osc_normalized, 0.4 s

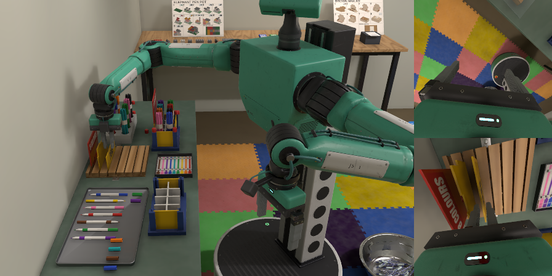R 629 -290 97, 0 -1 -100, -92 40 0, 16. L 436 516 250, 0 0 -100, 0 -100 0, 110. Base. Camera 879 1067 850, -39 -79 -48, -90 44 0

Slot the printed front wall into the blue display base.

[-0.002, 0.000, -0.188, 0.008, -0.006, -0.001, 0.70, 0.000, 0.000, 0.000, 0.000, 0.000, 0.000, -1.00, 0.000, 0.000, 0.000]
